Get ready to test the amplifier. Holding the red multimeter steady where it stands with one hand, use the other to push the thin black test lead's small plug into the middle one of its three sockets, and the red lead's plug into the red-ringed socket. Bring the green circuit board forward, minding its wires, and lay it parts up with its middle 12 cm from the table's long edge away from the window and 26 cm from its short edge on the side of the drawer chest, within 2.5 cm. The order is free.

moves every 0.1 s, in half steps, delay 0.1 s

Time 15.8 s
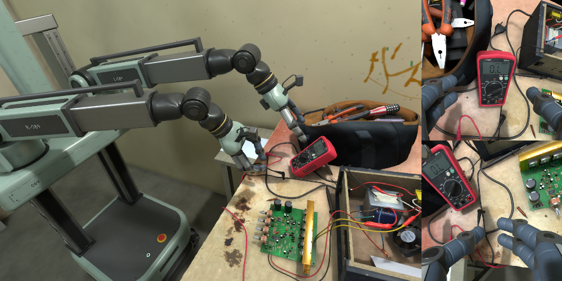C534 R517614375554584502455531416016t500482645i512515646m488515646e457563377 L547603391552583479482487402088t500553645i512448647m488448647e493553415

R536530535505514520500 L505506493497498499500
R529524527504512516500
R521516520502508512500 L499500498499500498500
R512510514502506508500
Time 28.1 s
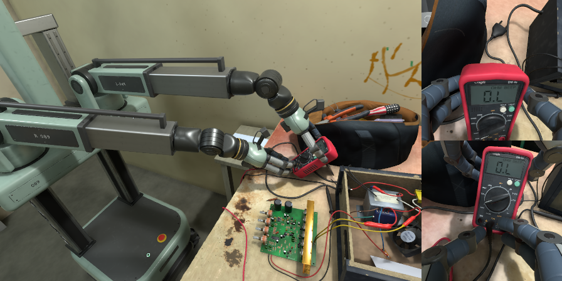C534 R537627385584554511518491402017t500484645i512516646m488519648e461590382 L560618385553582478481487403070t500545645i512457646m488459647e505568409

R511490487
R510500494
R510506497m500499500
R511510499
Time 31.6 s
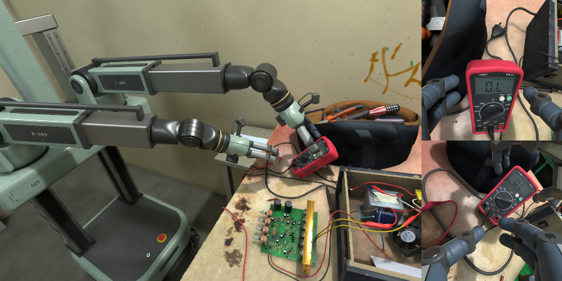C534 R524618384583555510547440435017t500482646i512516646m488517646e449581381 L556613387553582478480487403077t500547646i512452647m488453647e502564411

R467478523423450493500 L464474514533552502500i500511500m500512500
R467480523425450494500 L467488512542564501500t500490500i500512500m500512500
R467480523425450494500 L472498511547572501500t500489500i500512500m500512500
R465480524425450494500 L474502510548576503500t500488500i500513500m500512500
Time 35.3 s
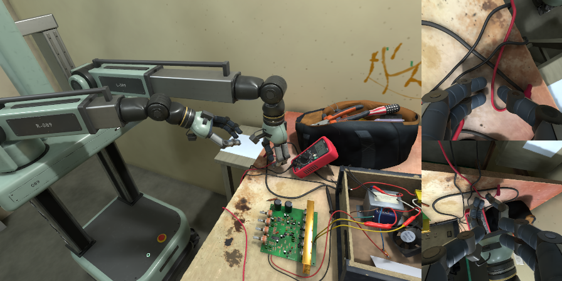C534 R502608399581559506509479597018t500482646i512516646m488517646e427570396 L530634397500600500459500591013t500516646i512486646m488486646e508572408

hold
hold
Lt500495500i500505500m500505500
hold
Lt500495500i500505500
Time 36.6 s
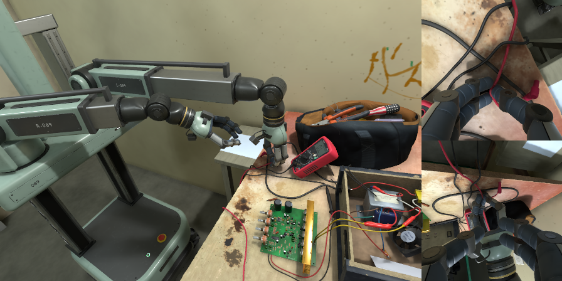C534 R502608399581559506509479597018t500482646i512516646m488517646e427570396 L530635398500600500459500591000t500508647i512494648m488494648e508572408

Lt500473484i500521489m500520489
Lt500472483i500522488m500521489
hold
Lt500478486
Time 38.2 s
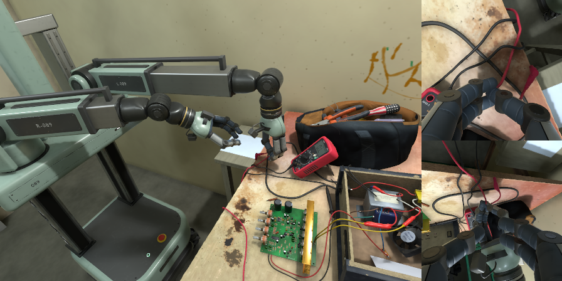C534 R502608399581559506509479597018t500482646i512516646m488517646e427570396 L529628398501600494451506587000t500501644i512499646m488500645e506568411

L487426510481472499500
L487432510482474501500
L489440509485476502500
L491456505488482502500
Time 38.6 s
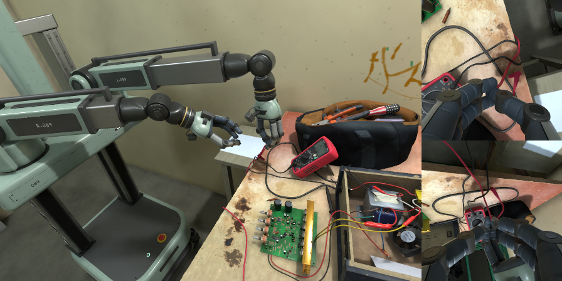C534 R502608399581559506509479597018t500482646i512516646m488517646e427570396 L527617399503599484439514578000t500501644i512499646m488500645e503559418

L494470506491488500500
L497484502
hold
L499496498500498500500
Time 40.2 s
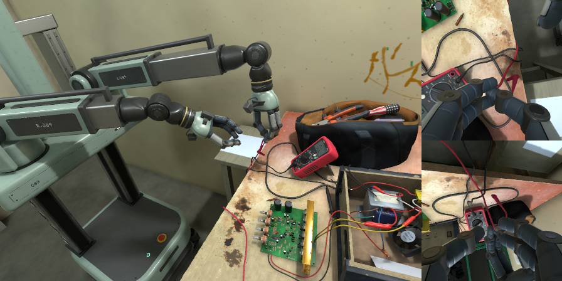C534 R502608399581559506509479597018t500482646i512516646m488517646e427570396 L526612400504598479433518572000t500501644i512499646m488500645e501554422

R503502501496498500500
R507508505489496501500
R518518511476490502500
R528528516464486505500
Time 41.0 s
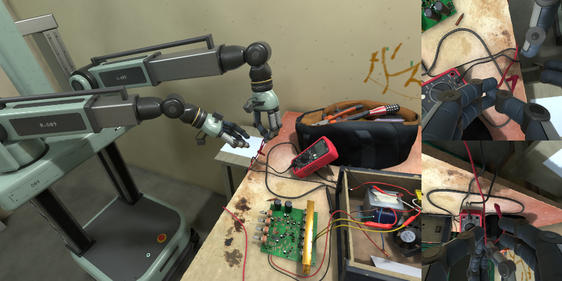C534 R509616403577563495497511599018t500482646i512516646m488517646e435574403 L526612400504598479433518572000t500501644i512499646m488500645e501554422

R551552517454482512500
R543540508473490506500
R530528499
R520518498
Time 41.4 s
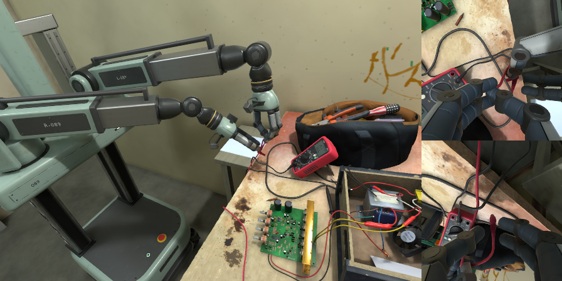C534 R517624406574566486485536592018t500482646i512516646m488517646e447580411 L526612400504598479433518572000t500501644i512499646m488500645e501554422

hold
hold
hold
hold
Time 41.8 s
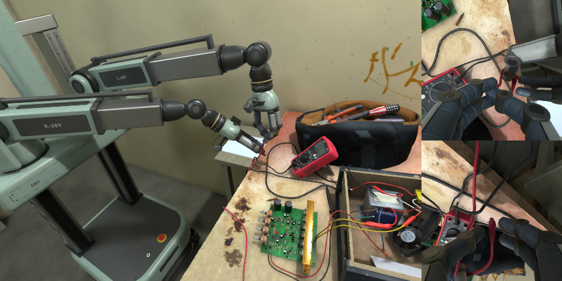C534 R519626406574566486485536592018t500482646i512516646m488517646e449582411 L526612400504598479433518572000t500501644i512499646m488500645e501554422

hold
Rt500506500i500496501m500496501
hold
Ri500496500m500495500
Rt500506500i500494500m500494500
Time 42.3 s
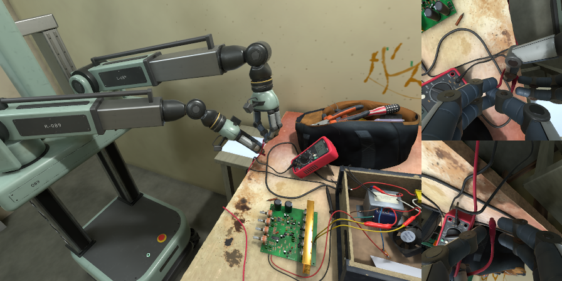C534 R519626406574566486485536592012t500486646i512514647m488515647e449582411 L526612400504598479433518572000t500501644i512499646m488500645e501554422

Rt500506500i500494500m500494500
Rt500503500i500494500m500494500
Rt500503499i500497499m500498499
Rt500513494i500489495m500490495
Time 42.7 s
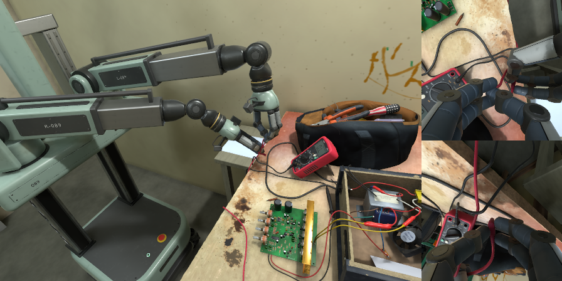C534 R519626406574566486485536592005t500489647i512511648m488510648e449582411 L526612400504598479433518572000t500501644i512499646m488500645e501554422

Rt500523488i500482492m500483492
Rt500528484i500478489m500479490
Rm500479490
hold
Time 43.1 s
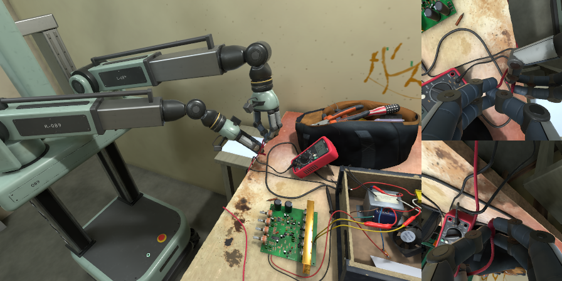C534 R519626406574566486485536592001t500491646i512510647m488509647e449582411 L526612400504598479433518572000t500501644i512499646m488500645e501554422

hold
Lt500484490i500512493m500511494
Lt500510501i500488501m500486502
Lt500537504i500459503m500465504
Lt500552502i500451502m500451502
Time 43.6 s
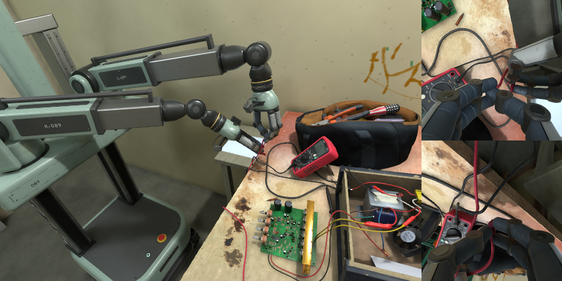C534 R519626406574566486485536592000t500492645i512509647m488508647e449582411 L526612400504598479433518572000t500501643i512497645m488497645e501554422

Lt500550500i500457500m500457500
Lt500537495
Lt500523494
Lt500515495
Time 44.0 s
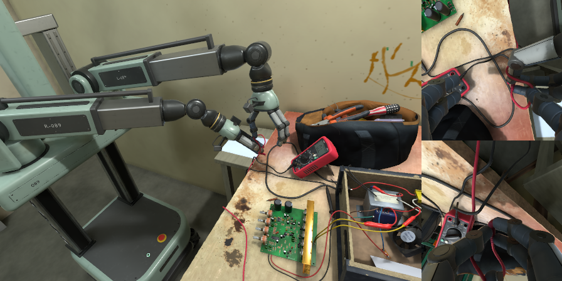C534 R519626406574566486485536592000t500492645i512509647m488509647e449582411 L526612400504598479433518572089t500557645i512450647m488450647e501554422

Lt500507498
Lt500502500
Lt500498501
Lt500495502
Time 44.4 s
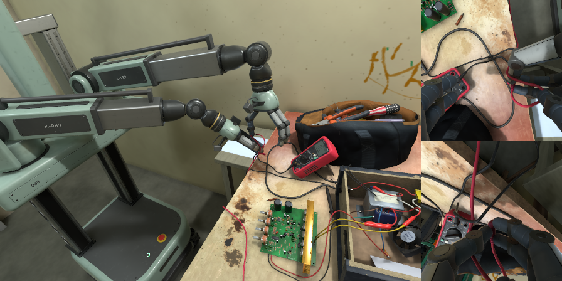C534 R519626406574566486485536592000t500492645i512509647m488509647e449582411 L526612400504598479433518572100t500565642i512448647m488448647e501554422

Lt500493502
Lt500492502
L498494501t500492502
L499488503
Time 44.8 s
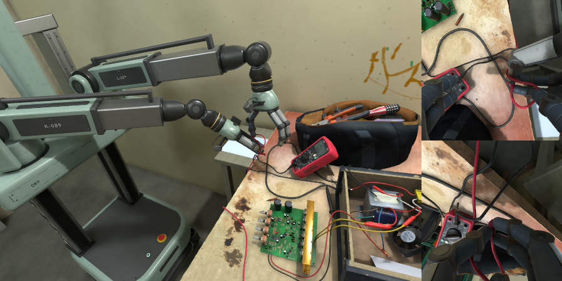C534 R519626405574566486485536592000t500492645i512509647m488509647e449582411 L526612400504598479433518572093t500558644i512448647m488448646e501554422

L501478502500498500500
L505468502500494500500
R499498498503502501500 L509466500497480499500
R501496497507504501500 L512472498496464500500
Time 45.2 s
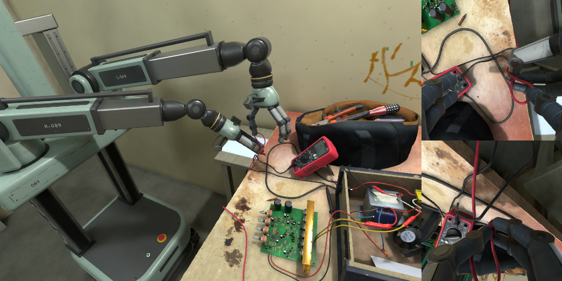C534 R519626406574566486485536592000t500492645i512509647m488509647e449582411 L527608400504598479432518571088t500553645i512448647m488448646e501552422

R503494494516510500500 L518480495493446499500
R506490490524518498500 L522484490491436500500
R507486484537528497500 L524488486490430499500
R509482479549538497500 L526490485488428500500
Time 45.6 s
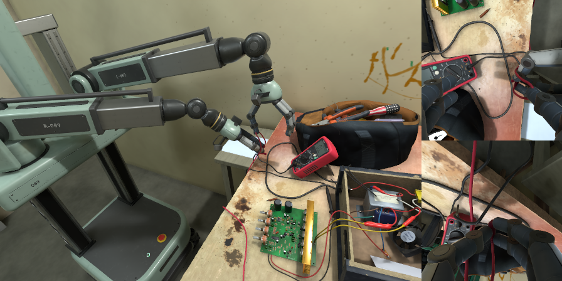C534 R520625405573567487492527596000t500492645i512509647m488509647e450581410 L530605400510597477414520547088t500553645i512448647m488448646e500549422

R511480475560544496500 L528492484488428500500
R512478472567550496500 L528492484484428500500
R514478472570552497500 L528494484484428500500
R514478472571554499500 L529494486481428499500
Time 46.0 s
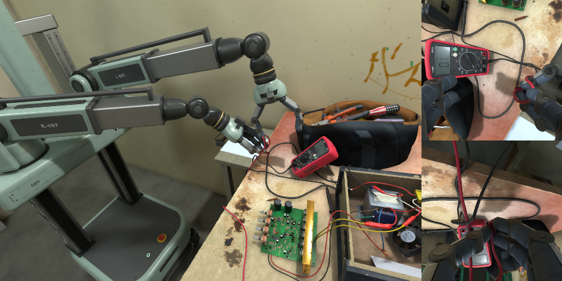C534 R522622401572569492517494598000t500492645i512509647m488509647e452578405 L535604397520595477403522507088t500553645i512448647m488448646e500549420

R515480471570556502500 L529496486479428500500
R514484469570556502500 L528496484477430499500
R514486469570556502500 L528498484475430500500
R513488470570556502500 L528500484475432500500
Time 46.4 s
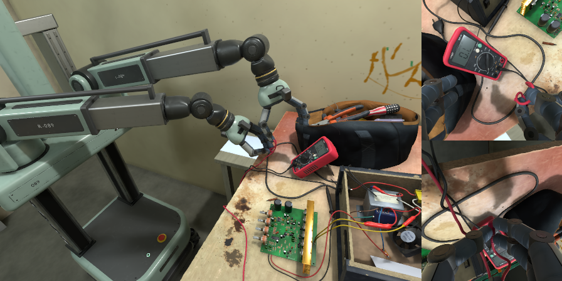C534 R524620396570571498546458578000t500492645i512509647m488509647e456574398 L540604395530592476408520466088t500553645i512448647m488448646e499550419

R514490472571556503500 L528500484473432501500
R514492472568558507500 L528502484472432500500
R514496472569558509500 L528502484470432501500
R513498470568558510500 L529504486468432500500
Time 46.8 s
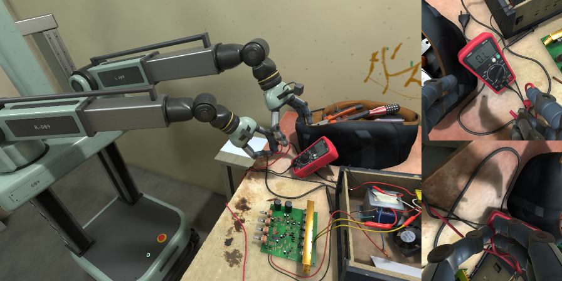C534 R527619392568573504566436538000t500492645i512509647m488509647e459573391 L545604392539589475429512431088t500553645i512448647m488448646e499552417

R513500470568558510500 L527504487466436501500
R513504470567560513500 L527504487466440501500
R512508472568560514500 L524500486469446499500
R510514473567560517500 L523496487472452500500t500498500
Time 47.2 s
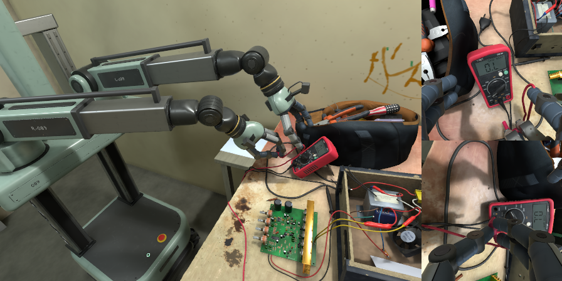C534 R530618386567574509574434488000t500495644i512510647m488514648e463572384 L549606390547585475457497410089t500555645i512448647m488448646e498555415

R508518473565558518500 L519492489477462499500
R504522475564558519500 L517488493483472498500
R502524478557552520500t500518489m500468486 L516486496487482498500t500497500
R498526480549546518500 L513482499490488499500
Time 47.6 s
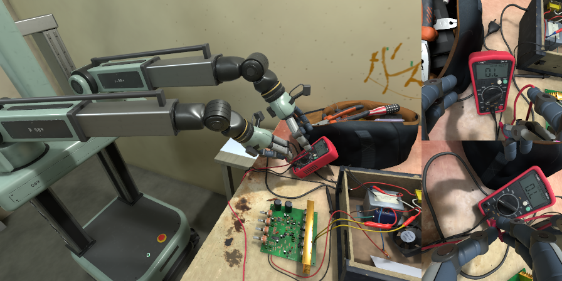C534 R533618382565574515567452444000t500500642i512513649m488521650e468571377 L551608388551583476475488404090t500555646i512448647m488448646e497558413

R496528484539536517500
R490528487528526514500 Lt500496500
R486528492520518511500 Lt500495500
Lt500494500
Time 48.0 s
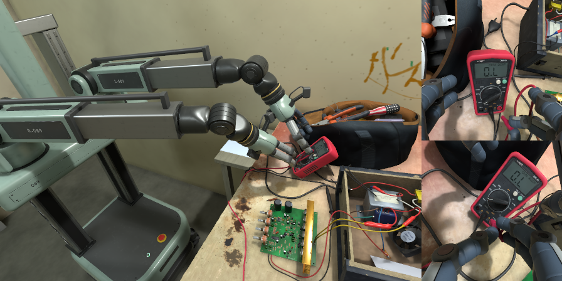C534 R535618380564574518558469425000t500500642i512513649m488521650e471572373 L551609388551583477476488404091t500556646i512448647m488448646e497559412

Lt500493500
Lt500492500
Lt500491500
hold
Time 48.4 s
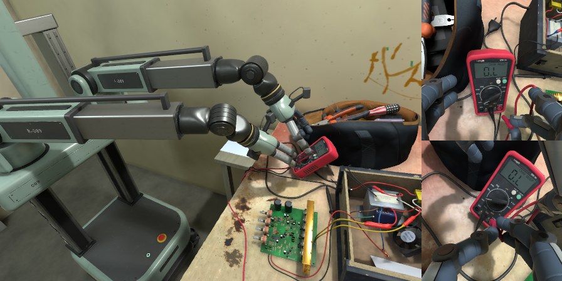C534 R535618380565574519556471423000t500500642i512513649m488521650e471572373 L551609388551583477475489404091t500556646i512448647m488448646e497560412

Lt500490499
hold
Lt500490499
hold
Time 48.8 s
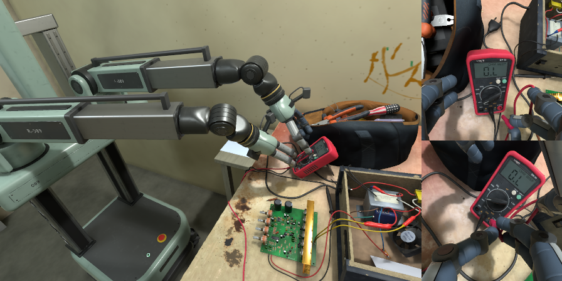C534 R535618380565574519556471423000t500500642i512513649m488521650e471572373 L551609387551583477475489404089t500555645i512448647m488448646e497560412

hold
R483528494 Lt500490500
hold
hold
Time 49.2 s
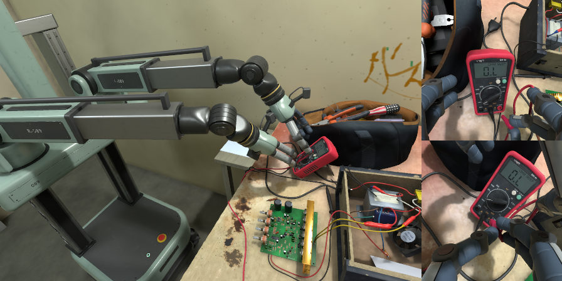C534 R535618380565574519556471423000t500500642i512513649m488521650e471572373 L551609387551583477475489404089t500554645i512448647m488448646e497560412

hold
hold
hold
hold
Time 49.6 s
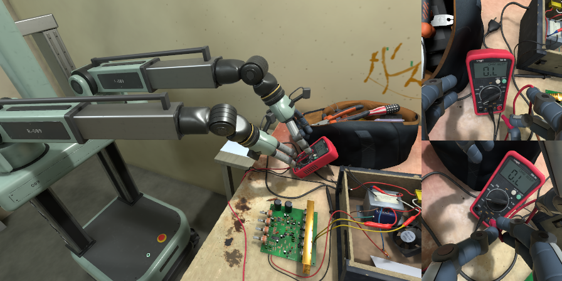C534 R535619380565574519556471423000t500500642i512513649m488521650e471572373 L551609387551583477475489404088t500553645i512448647m488448646e497560412

hold
hold
hold
hold
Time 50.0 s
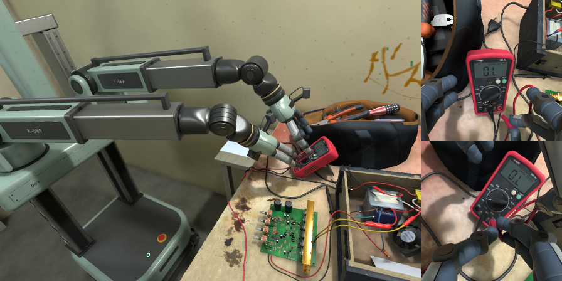C534 R535619380565574519556471423000t500500642i512513649m488521650e471572373 L551609387551583477475489404088t500553645i512448647m488448646e497560412

hold
hold
hold
Lt500490499
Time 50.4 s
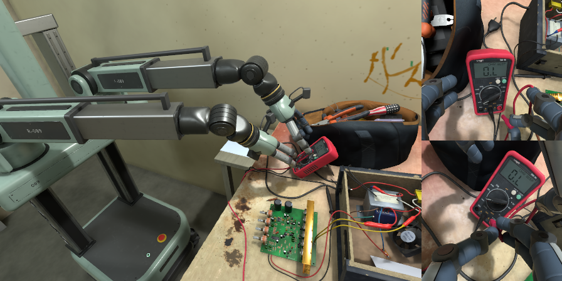C534 R535619380565574519556471423000t500500642i512513649m488521650e471572373 L551609387551583477475489404088t500553645i512448647m488448646e497560412

R482526496
R485522497 L514474508
R487518498 L510478506t500490500
R488512500506502503500 L504484507489490501500
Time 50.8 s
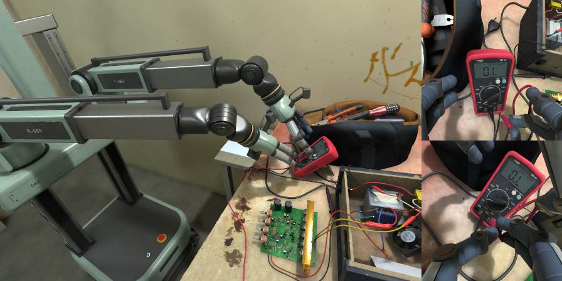C534 R535618380564574519556471423000t500500642i512513649m488521650e471572373 L551609387551583477475489404087t500553645i512448647m488448646e497560412

R489506501509502500500 L497488506488490507500
R488500502513500490500 L491490508485490518500t500492500
R487496505518496483500 L485492511484490528500t500494499
R484496509522494474500 L480490514481490536500t500497499
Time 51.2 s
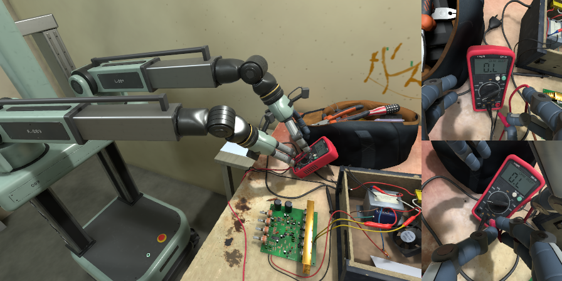C534 R534618381567571522556472422000t500499643i512512648m488518649e470572372 L549610388548584476479484404082t500547646i512448647m488448646e496559413

R482494513523492468500 L478486515481490543500t500499500
R480494514525490463500 L476482514480492546500t500502500
R481494511524490461500 L474480515481492548500t500503500
R484496512522490462500 L473482513482494545500t500504500
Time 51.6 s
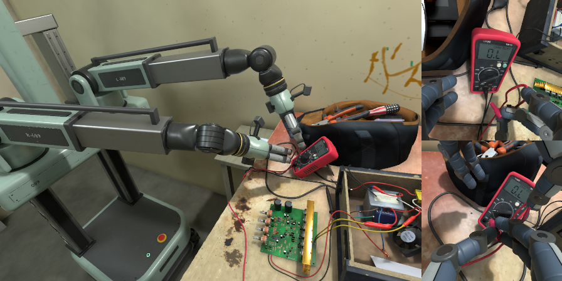C534 R532616383576555534555473421000t500498643i512512648m488517649e462579368 L545609390529591469490471405081t500546645i512448647m488448646e503556417

R485496511520492466500 L477482513484494541500t500505500
R487496510516494472500 L483482510487496533500t500506500
R490498506513496479500 L486484508489496525500t500506500
R493500504 L491486505493498516500t500506499
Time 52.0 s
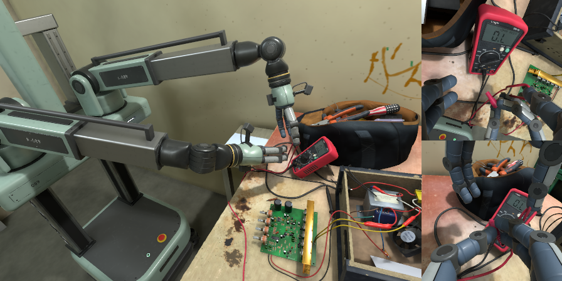C534 R531614385583535543553472420000t500498643i512512648m488517649e456587365 L541607391511592463500463407084t500549646i512448647m488448646e510553422

R495502503503498494500 Lt500506499
Lt500506499
Lt500506499
Lt500506499
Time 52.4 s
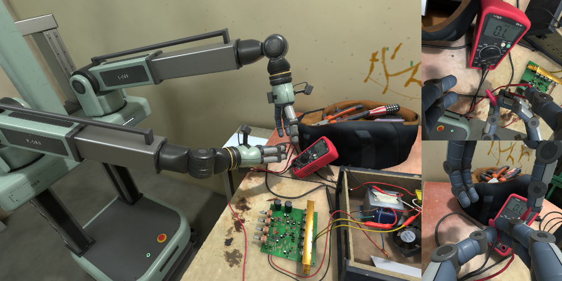C534 R530614385584530544553471420000t500498643i512512648m488517649e455590365 L540607392506592462503461408086t500551646i512448647m488448646e512552423

Lt500507499
hold
R497510502
R494516506
R493522508 Lt500507498
R491528512
R491530512
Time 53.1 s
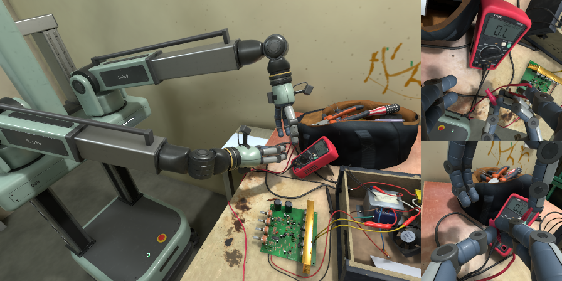C534 R530614386584530544552471420000t500498643i512512648m488517649e455591365 L540607392506592462502462408086t500551646i512448647m488448646e512553423

R491528512 Lt500508498
R492528509
Lt500510498
hold
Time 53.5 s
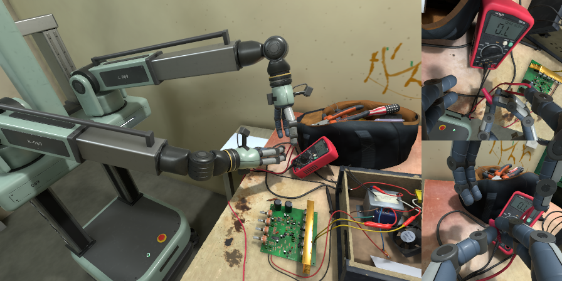C534 R530616387585530544552470420000t500498643i512512648m488518649e454593366 L539608392506593463502463407085t500550646i512448647m488448646e512553422

Lt500512498
hold
Lt500513498
L500498500500500500500
Lt500513497
